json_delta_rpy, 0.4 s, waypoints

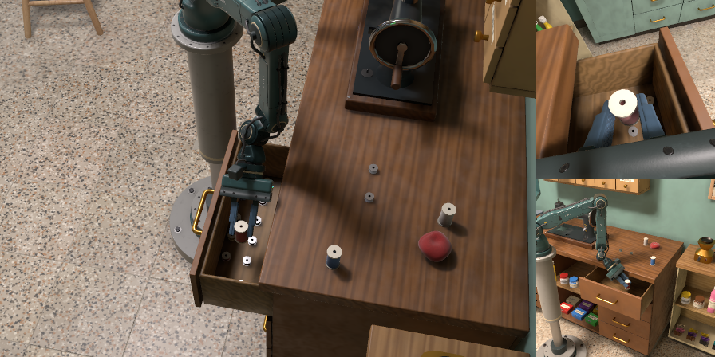R 453 -194 743, 56 -54 -63, -69 -73 0, 29. Camera 1182 -608 2087, -49 33 -81, 55 83 0

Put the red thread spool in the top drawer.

{"arm": {"position": {"x": 15.1, "y": -1.6, "z": -67.1}, "rotation": {"roll": 0.0, "pitch": 0.0, "yaw": 4.3}, "grip": 0.00}}
